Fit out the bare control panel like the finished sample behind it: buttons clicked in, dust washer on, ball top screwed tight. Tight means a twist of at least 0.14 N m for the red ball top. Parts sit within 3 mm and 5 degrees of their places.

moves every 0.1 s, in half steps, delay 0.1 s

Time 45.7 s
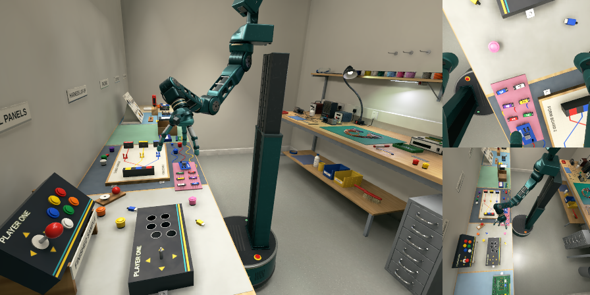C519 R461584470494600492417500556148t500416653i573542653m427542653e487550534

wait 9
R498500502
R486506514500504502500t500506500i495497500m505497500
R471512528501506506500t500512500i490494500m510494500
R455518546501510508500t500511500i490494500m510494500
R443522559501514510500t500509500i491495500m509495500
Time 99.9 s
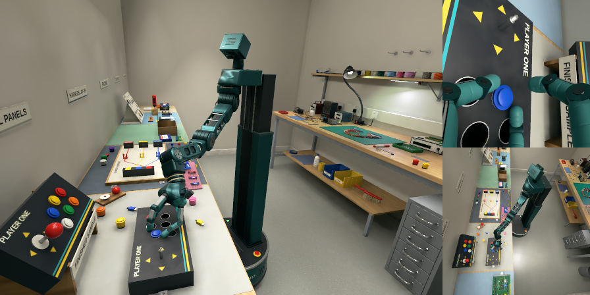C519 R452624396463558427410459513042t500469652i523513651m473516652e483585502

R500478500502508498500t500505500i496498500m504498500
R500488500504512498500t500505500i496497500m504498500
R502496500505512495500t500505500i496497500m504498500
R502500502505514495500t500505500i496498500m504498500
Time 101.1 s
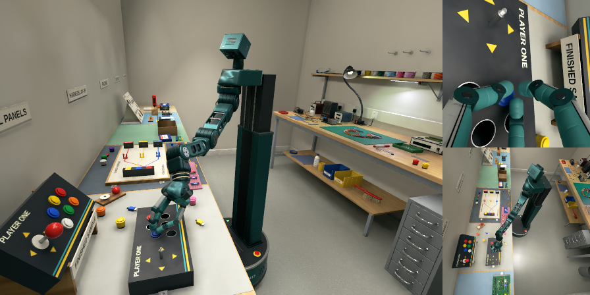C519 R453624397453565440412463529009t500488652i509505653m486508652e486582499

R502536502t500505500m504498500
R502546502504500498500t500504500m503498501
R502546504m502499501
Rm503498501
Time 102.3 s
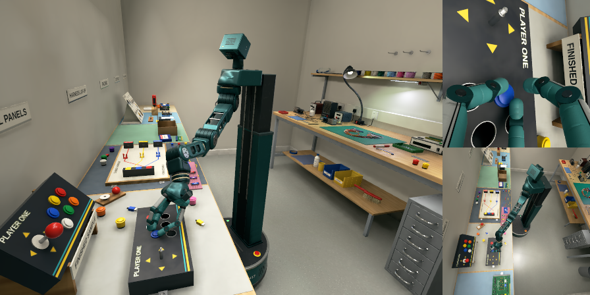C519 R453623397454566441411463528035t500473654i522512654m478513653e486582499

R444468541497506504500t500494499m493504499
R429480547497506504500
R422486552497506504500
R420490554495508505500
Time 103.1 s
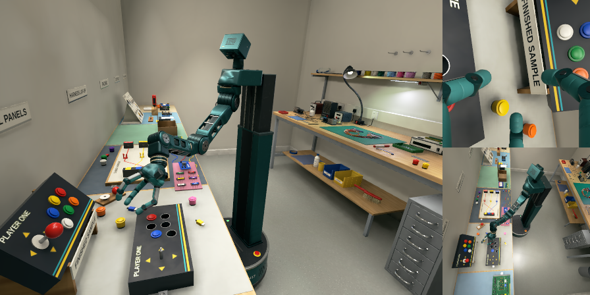C519 R425614417445560442417460538070t500457652i538522653m462522652e474593511

R420510554495508505500
R422512554495506505500
R424518553497506504500
R431528549497508504500
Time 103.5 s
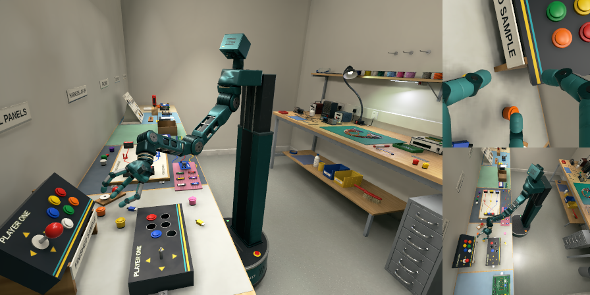C519 R407616429440555443420459544070t500457652i538522653m462522652e467597518

R442534539497506504500
R461536527497504504500
R480530515498504502500
R495518505
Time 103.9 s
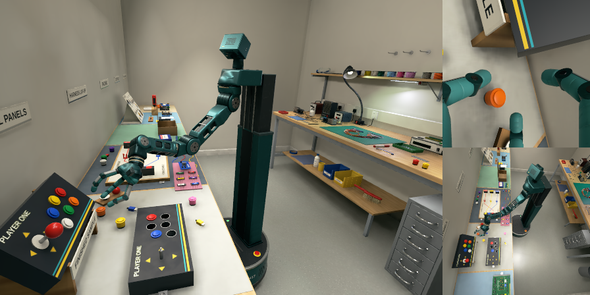C519 R394623437436552444423458549070t500457652i538522653m462522652e463599524

hold
hold
R500500500
R498504500t500502500i497498499m502499500
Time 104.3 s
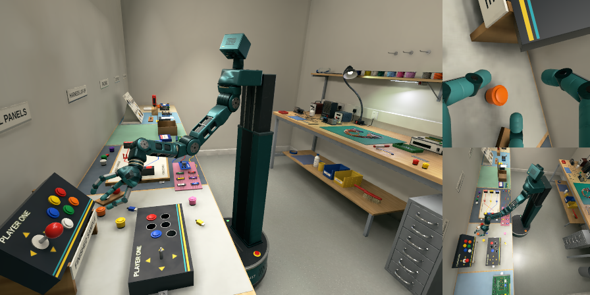C519 R393625438435552444424458550070t500457652i538522653m462522652e463600525

R486516498t500508500i492496499m507496500
R475528495500500502500t500511500i489494500m510494500
R479536496t500511500i490494500m510494500
R488538499t500511500i490494500m510494500
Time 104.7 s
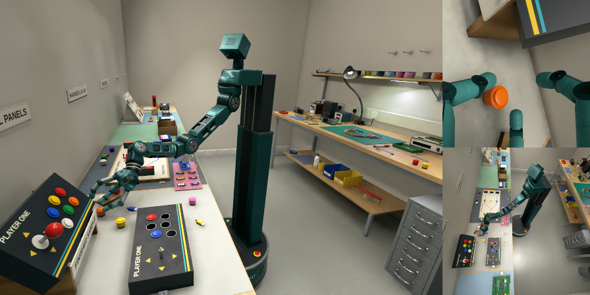C519 R390629437435551444424457549053t500465652i530517652m469518652e462598524

R496524500t500501500i498499500m502499500
R500508500t500505499i493496498m507496498
Rt500503500i497498500m503498500
Rt500502499i497498499m503498499
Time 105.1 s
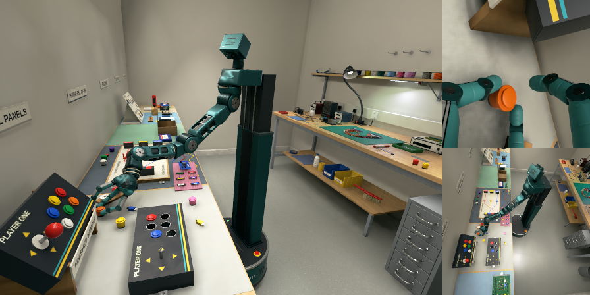C519 R389634437435551444424457549037t500472652i522513652m476514652e461597524

Rt500505498i494497497m507496497
Rt500509496i490494495m512493494
Rm512493495
Rt500510497i493496498
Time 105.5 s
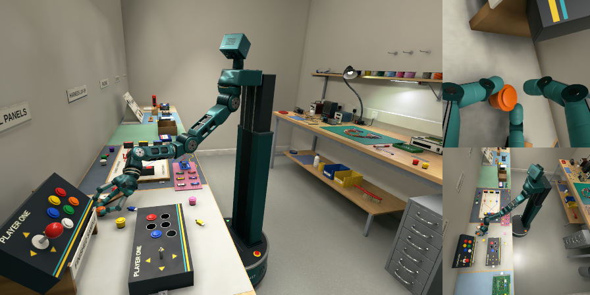C519 R389634437435551444424457549029t500473651i515508648m478513651e461597524

R500496500i497498499
R506482499
R518464496500498500500
R541456489500494500500
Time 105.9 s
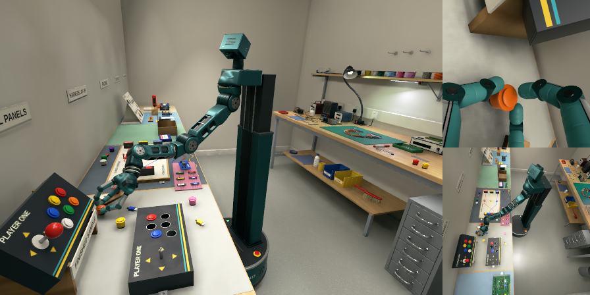C519 R390631437435551444424457549025t500474652i510506647m478513651e461597524

R565454484500488500500
R584456478500486500500
R594458475500486500500
R598464474500484500500
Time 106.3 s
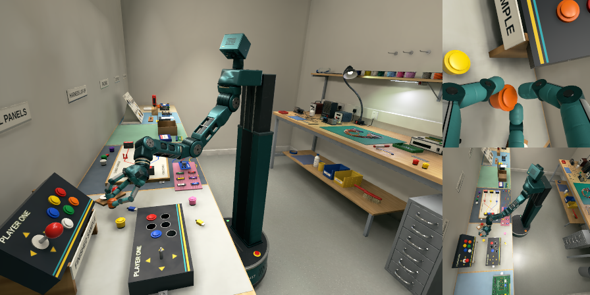C519 R405621433440551439420457543025t500474652i510506647m478513651e467602523

R598468474500484500500
R598472474500484500500
R600476474500484500500
R602482474500484500500
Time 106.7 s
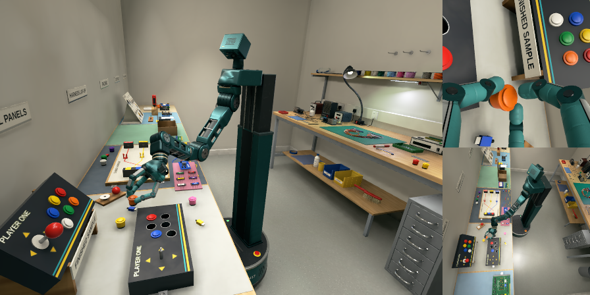C519 R427614427447551432416457533025t500474652i510506647m478513651e475606521

R600488474500484500500
R592500475500486500500
R580512480500486498500
R553522488500490498500
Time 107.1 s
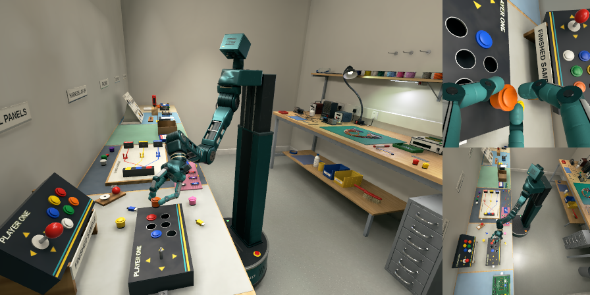C519 R449613422455551427413457523025t500474652i510506647m478513651e484609519

R527526493500494500500
R510520497500496500500
hold
R500500500
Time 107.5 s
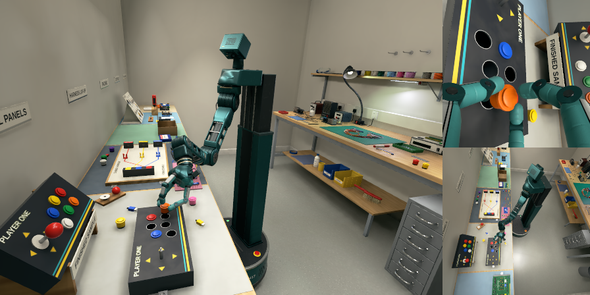C519 R454617420459552425412457519025t500474652i510506647m478513651e487611519

hold
R500500500
R500510500
R500520500
R500524500
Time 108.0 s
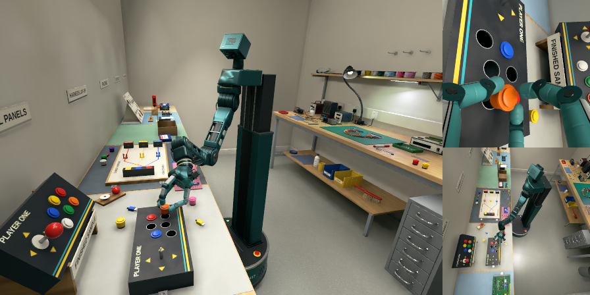C519 R454619420459552425412458519025t500474652i510506647m478513651e487612520

R500524500
R500516502
hold
hold
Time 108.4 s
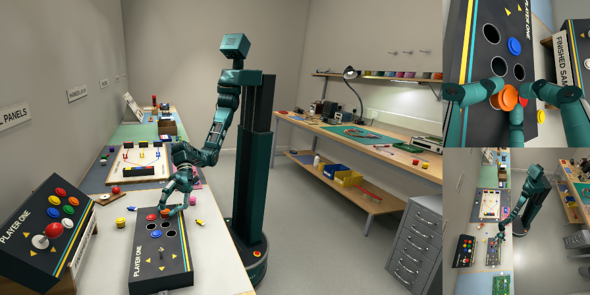C519 R454623420459552425412457519025t500474652i510506647m478513651e488613521

hold
R500502500t500505498m506497498
R500506500t500500499m501500500
R500508500t500499500i501501500m499500500
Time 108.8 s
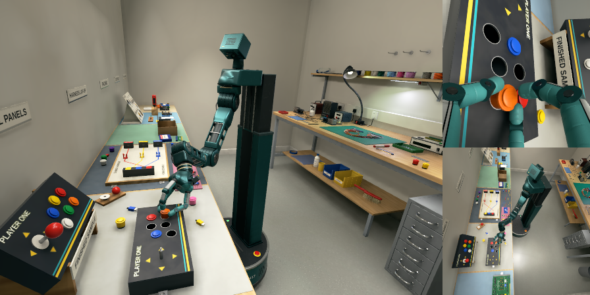C519 R454623420459552425412458519026t500474652i510506647m478513651e488613521

R500506500t500499500i502501500m499501500
Rt500498500i503502500m498501499
Rt500497500
R500500500t500497500i503502501m497501500
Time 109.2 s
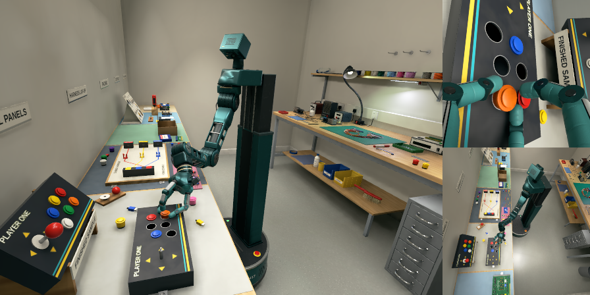C519 R454624420459552425412458519031t500471652i512507647m475514651e488614522

Ri507504502
Ri510506504
Ri510506504m499501501
R500498500t500501501i504502504m501500501
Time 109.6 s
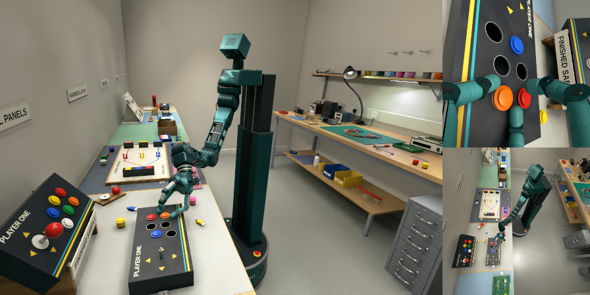C519 R454624420459552425412458519040t500469652i520512650m473515652e488614522

R500486500502500500500t500503501i500500502m503498501
R498474500t500504500i498499501
R498478500504500498500t500505500i496498500m504498500
R500488500507500495500t500505500i496498500m505497500
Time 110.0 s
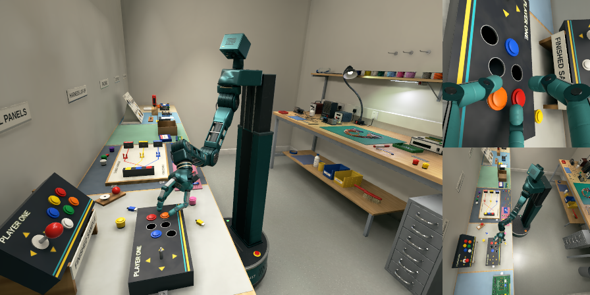C519 R454621420459553425411458519037t500472652i522513652m476514653e488612520

R500496500509500495500t500505500i496498500
R500498500511500495500t500505500i496498500m505497500
R500502502511500495500t500505500i496498500m505497500
R500504500509500495500t500505500i496498500m505497500
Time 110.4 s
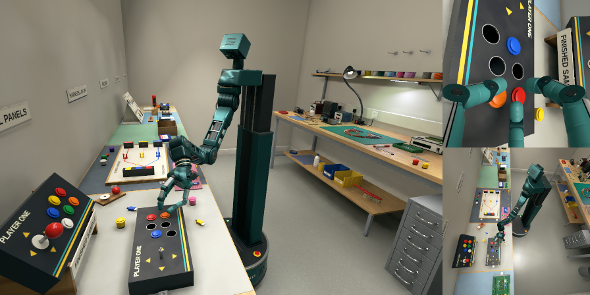C519 R454620420461560430410460516026t500478652i518510652m481511653e486609517

R500508500507500495500t500505500i496498500m505497500
R500510502507500495500t500505500i496498500m505497500
R500514504506500497500t500505500i496497500m505497500
R502516502t500505500i496497500m505497500
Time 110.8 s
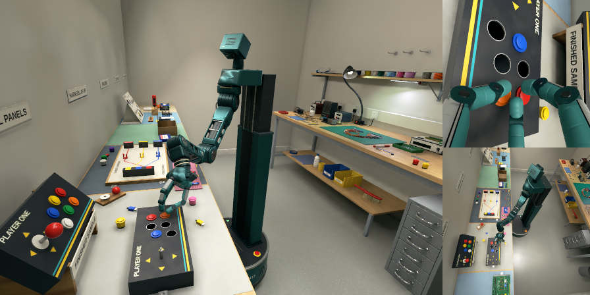C519 R454622421464565433408462513014t500485652i513508653m487508653e485606515

R502522502t500505500i495497500m505497500
R500526502t500505500i495497500m505497500
R500536502502500498500t500505500i495497500m505497500
R498546500t500504501i495497500m504498500
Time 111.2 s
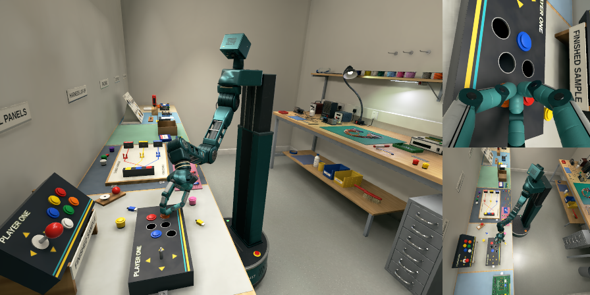C519 R455624421463564432409462514000t500492652i508505653m493504652e486607516

R498548502t500501500i496498498m503498499
Rt500506497i490494494m509495495
Rt500511494i484491490m514492491
Rt500512494i483490489m516491490
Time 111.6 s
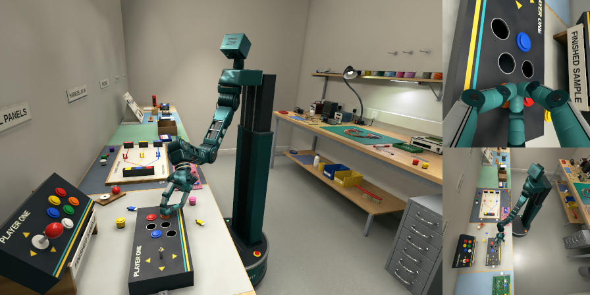C519 R455625421463562431409462514000t500493652i507504653m494504653e486608517

R498542502t500511494i484491490
R498518502t500500498i495497495m504497496
R498494502t500479501i516509500m484509500
R493482509t500465501i529517500m470517500
R486474520502502500500t500464501i529517501m470517501
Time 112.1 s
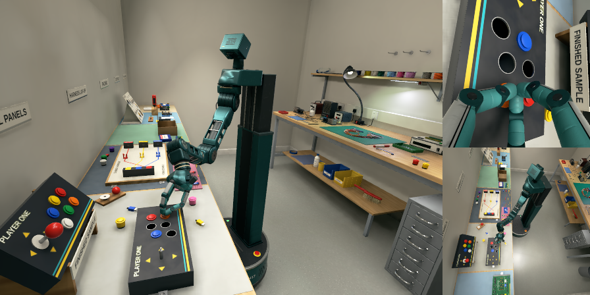C519 R455625421464565433408463513002t500490651i508505652m492504652e485607516

R469476540500506502500
R451484560500512502500t500494499i509505499
R438490572498516502500
R432490575498518502500
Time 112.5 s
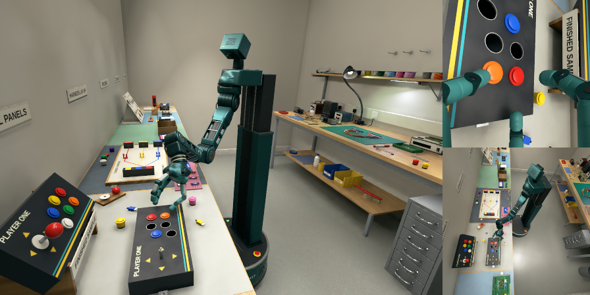C519 R448620429460565435409462517069t500455652i536521653m464521653e482609519

R431488579498518502500
R431488581498518504500
R431490579498518504500
R431490577498518502500
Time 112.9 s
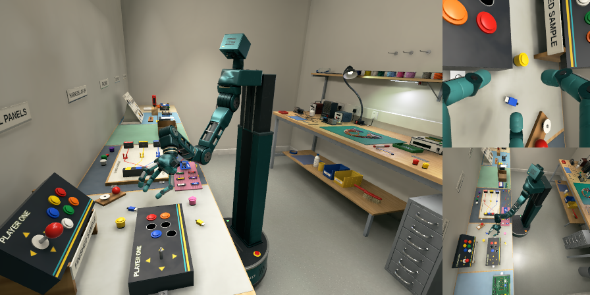C519 R433618446451563440413461530070t500456652i537522652m462522653e478614528

R431490579500518502500
R431490579498518504500
R431492579498518504500
R431492579498518502500
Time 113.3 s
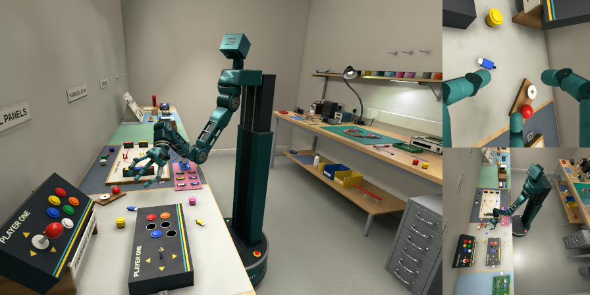C519 R417615464442561447419459541070t500456652i538522652m462522653e473616536

R431492579498518502500
R431494579500518502500
R433494579500518502500
R433494577498518504500
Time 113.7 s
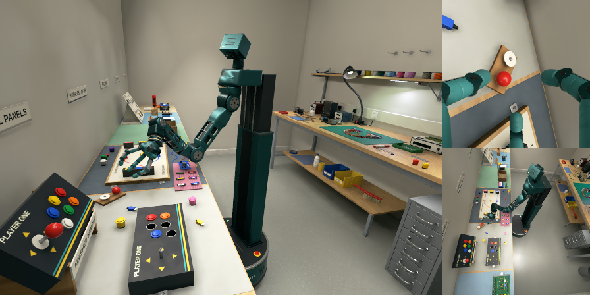C519 R402614482434560454426458552070t500456652i538522652m462522653e467616544

R431494579498518504500
R431494579498518502500
R431496579498518502500
R429498579498518504500
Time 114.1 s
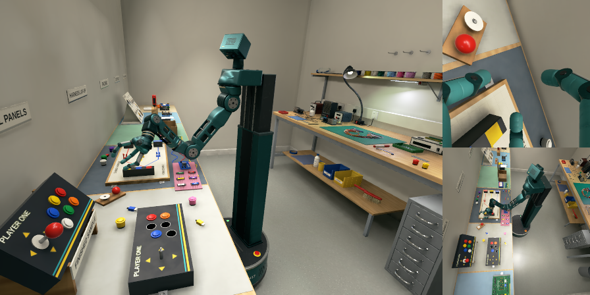C519 R387612499428558463434458562070t500456652i538522652m462522653e462615551

R431500579498518504500
R431500579498520502500
R431502579498520502500
R431504579498518504500
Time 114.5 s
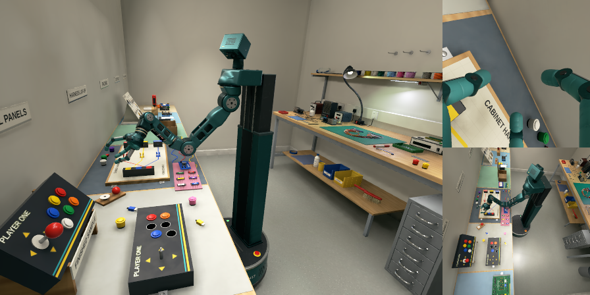C519 R371612517422556472444458571070t500456652i538522652m462522653e456613559

R431508579500518504500
R431510579500518502500
R433516577498518502500
R434522574498518504500
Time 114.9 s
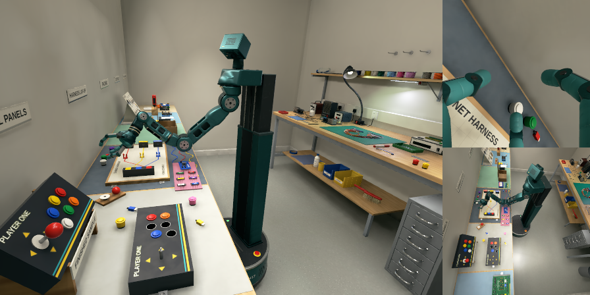C519 R355614534418554483455457578070t500456652i538522652m462522653e451609566

R443532565498516504500
R452538554498514502500
R470540534498512502500
R486536518500508502500
